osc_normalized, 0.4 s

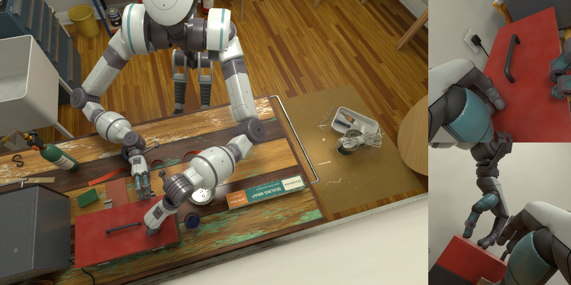R 795 -70 181, 78 27 -56, 53 19 83, 70, tips 21 13 153, 30 103 155, 6 103 154. L 904 15 198, 0 -1 -100, -77 64 0, 40, tips 21 -28 153, 30 -88 155, 6 -89 154. Base. Camera 1024 244 1192, -44 -4 -90, -9 100 0

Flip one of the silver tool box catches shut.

[0.085, 0.029, 0.009, -0.004, 0.019, 0.000, -0.16, 0.000, 0.000, 0.000, 0.000, 0.000, 0.000, 0.000, 0.000, 0.000, 0.000, 0.000, 0.000, 0.000, 0.000, 0.000, 0.27, 0.000, 0.000, 0.000, -0.010, -0.002, -0.004, 0.000, 0.000, 0.000, 0.000, 0.000, 0.000]
